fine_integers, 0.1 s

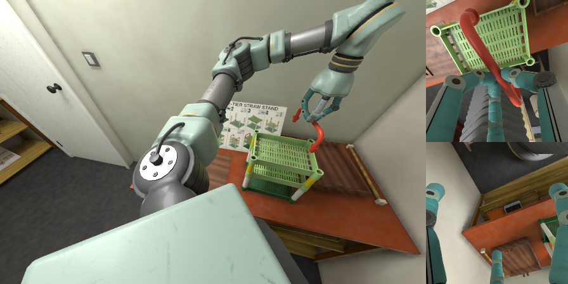R 430 -139 322, 0 0 -100, 0 100 0, 142, tips 0 -82 147, 71 41 147, -71 41 147. L 497 304 424, 0 0 -100, 91 -42 0, 6, tips 0 15 144, 5 -8 142, -6 -8 143. Base. Head 67 46. Camera 57 76 700, 27 65 -72, 92 -38 0
42984,-13941,32159,8,-31401,17,14210,0,-8182,14668,7070,4081,14674,-7069,4080,14675,49736,30431,42366,-26486,-16836,30,642,0,1458,14442,464,-786,14193,-626,-770,14259,0,0,0,11780,7943

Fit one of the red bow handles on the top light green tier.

43008,-13998,32107,5,-31384,2,14210,0,-8180,14669,7068,4079,14675,-7068,4079,14675,55002,25789,41222,-27676,-14835,-146,2589,0,-1444,12602,-2128,1223,11579,2149,1195,11565,-2,-3,-1,11752,7949
